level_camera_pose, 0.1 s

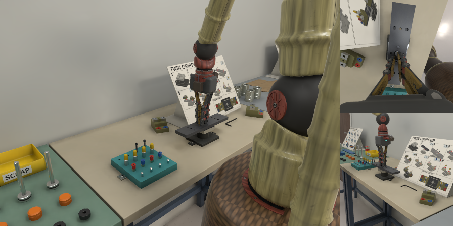R 127 411 938, 0 100 1, 79 1 -61, 8. Camera 504, 0 38 93, 100 -1 0
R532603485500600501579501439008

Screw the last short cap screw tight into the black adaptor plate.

R532603484500600501545501411000
